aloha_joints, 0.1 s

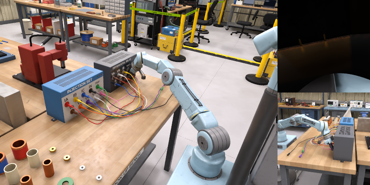R joints 37 64 17 34 -25 63 -49, 749 -409 932, 48 -14 -86, -2 -99 15, 22. Torso joints 447. Camera 37 811 1596, 40 -77 -50, -87 -49 6
[0.647, 1.125, 0.292, 0.586, -0.432, 1.098, -0.853, 0.30, 0.447]

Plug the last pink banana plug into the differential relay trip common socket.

[0.663, 1.068, 0.290, 0.679, -0.416, 1.049, -0.801, 0.30, 0.447]
